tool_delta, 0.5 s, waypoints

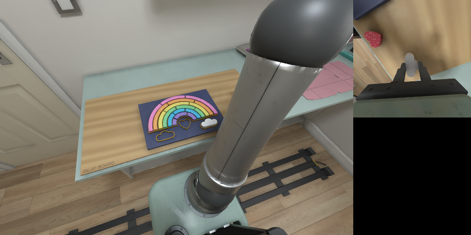R 349 477 438, 0 100 1, 3 -1 100, 33. Base. Head -17 55. Camera 1333, 0 82 57, 100 0 0

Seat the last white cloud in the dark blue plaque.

R668422483501500483490 B500500500 E499500
